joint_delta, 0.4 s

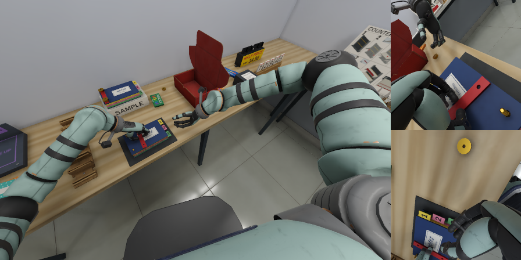R joints 93 56 -110 101 -35 18 -76, 503 -44 93, 15 98 -11, -2 -11 -99, 18, tips 13 24 105, 18 54 106, 4 54 106. L joints 42 39 -32 97 96 -85 -7, 490 120 34, -1 0 -100, -28 96 0, 6, tips 15 -25 90, 15 -51 92, 5 -37 58. Torso joints 232. Base. Camera 141 -20 544, 54 -17 -82, -25 -97 4

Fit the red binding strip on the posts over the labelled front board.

R500500500501500499500501t500500500i500500500m500499500 L501517504525505496523494t500496498i501504498m500500497 B500500500
